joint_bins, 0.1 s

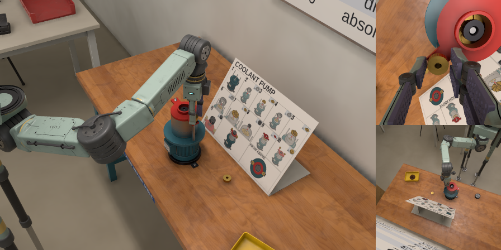R joints 55 106 -78 84 -75 103 -112, 764 -102 984, 0 0 -100, 58 81 0, 33. Torso joints 613. Base. Camera 393 -960 1809, 28 68 -68, 93 -38 0

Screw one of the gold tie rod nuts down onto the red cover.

128 128 128 128 128 128 128 47 128 128 128 128
